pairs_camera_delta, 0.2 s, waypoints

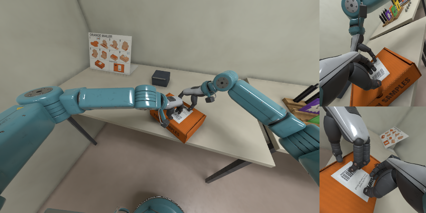R 134 -1 562, -13 74 66, -70 -54 47, 38, tips 16 21 125, 21 73 125, 4 74 125. L 72 38 506, 14 59 80, -76 58 -30, 29, tips 15 -25 125, 21 -69 125, 4 -69 125. Base. Head 5 47. Camera 501, 0 -68 -73

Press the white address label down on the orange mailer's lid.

R: position x=+1 y=+13 z=+12 rotation rx=-1.7 ry=+0.3 rz=-0.4 grip=+15 thumb thumb_x=+1 thumb_y=-4 thumb_z=+1 index index_x=+0 index_y=+0 index_z=+0 middle middle_x=-1 middle_y=+22 middle_z=+4 | L: position x=-7 y=+4 z=-2 rotation rx=+0.0 ry=-0.1 rz=-0.2 grip=-1 thumb thumb_x=+0 thumb_y=+0 thumb_z=+0 index index_x=+0 index_y=+0 index_z=+0 middle middle_x=+0 middle_y=+0 middle_z=+0 | base forward=+0 left=+0 turn_left=+0.0 | head pan=-0.4 tilt=+0.1
